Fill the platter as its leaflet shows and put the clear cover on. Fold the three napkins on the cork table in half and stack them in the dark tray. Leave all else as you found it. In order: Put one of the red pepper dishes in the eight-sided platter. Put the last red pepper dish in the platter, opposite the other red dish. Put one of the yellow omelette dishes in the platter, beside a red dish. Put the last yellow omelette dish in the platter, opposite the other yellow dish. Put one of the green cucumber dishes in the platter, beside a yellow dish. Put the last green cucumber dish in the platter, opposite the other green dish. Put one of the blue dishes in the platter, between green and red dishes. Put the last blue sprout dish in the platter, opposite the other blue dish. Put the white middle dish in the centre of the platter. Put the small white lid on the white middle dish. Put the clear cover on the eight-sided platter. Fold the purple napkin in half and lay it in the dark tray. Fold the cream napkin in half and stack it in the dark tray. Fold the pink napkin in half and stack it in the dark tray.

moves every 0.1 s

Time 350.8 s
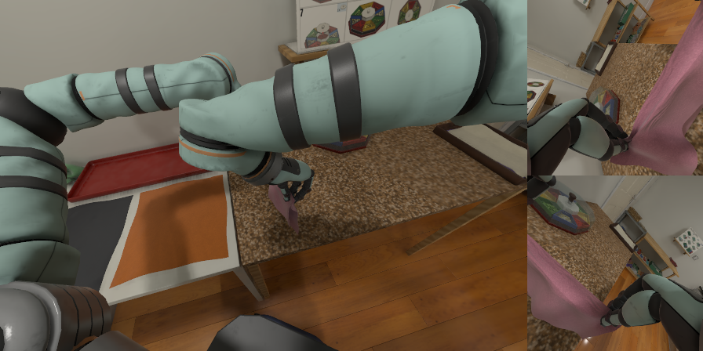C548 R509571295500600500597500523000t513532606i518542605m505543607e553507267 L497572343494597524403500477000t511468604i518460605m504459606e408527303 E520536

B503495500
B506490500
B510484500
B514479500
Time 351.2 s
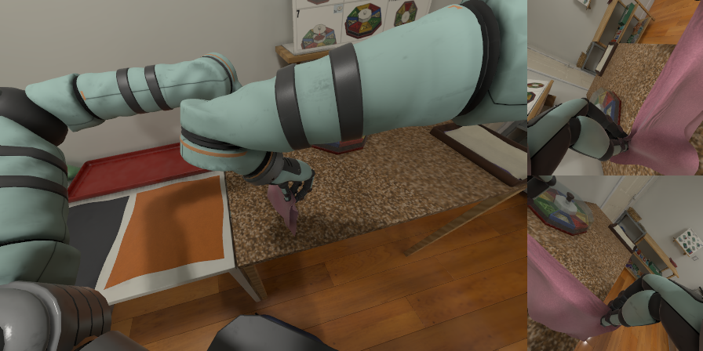C548 R509571295500600500597500523000t513532606i518542605m505543607e554507267 L498572343495597525403500477000t511468604i518460605m504459606e410527303 E520536

B518474500
B521469500
B523464500
B526460500
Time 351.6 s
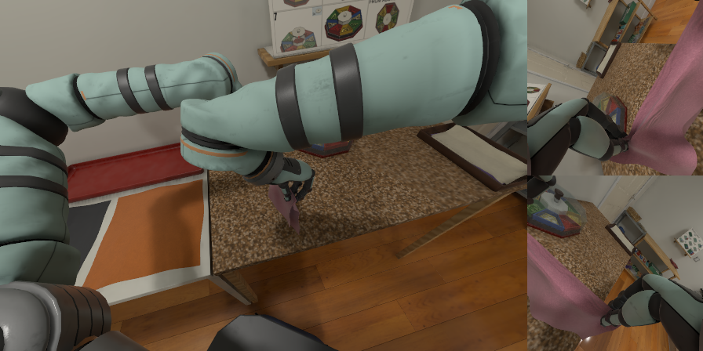C548 R509571295500600499597500523000t513532606i518542605m505543607e554507267 L498572343495597524403500477000t511468604i518460605m504459606e409527303 E520536

B529456500
B531453500
B533449500
B535446500
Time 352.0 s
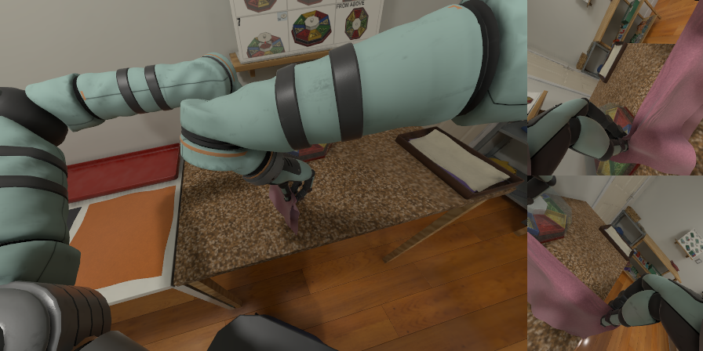C548 R509571295500600500597500523000t513532606i518542605m505543607e554507267 L498572343495597524403500477000t511468604i518460605m504459606e409527303 E520536

B536444501
B538443500
B539441500
B539440500
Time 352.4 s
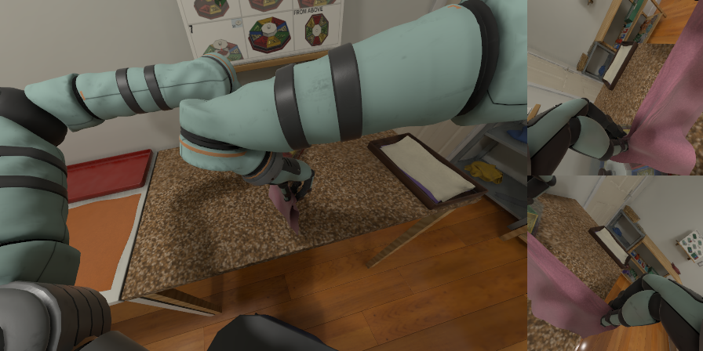C548 R509571295500600500597500523000t513532606i518542605m505543607e553507267 L497572343495597525403500477000t512468604i518460605m504459606e409527303 E520536

B539440500
B539440500
B539441500
R500498498 B538442500
